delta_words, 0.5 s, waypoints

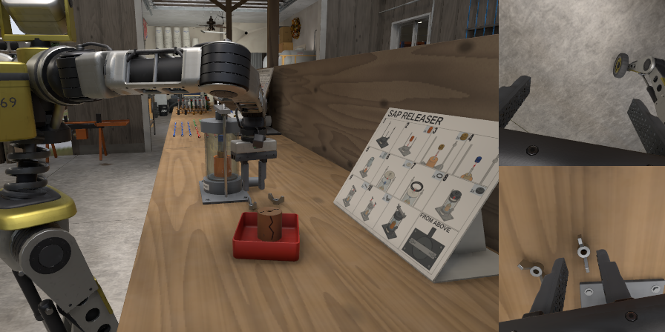R 10 272 930, 0 100 0, -94 0 -35, 34. L -790 90 1381, 0 100 0, 70 0 -71, 110. Base. Camera 342, 0 23 97, 100 1 0

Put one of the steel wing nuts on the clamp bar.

R right 3 down 50 near 11 cw 1 L right 0 B500500500
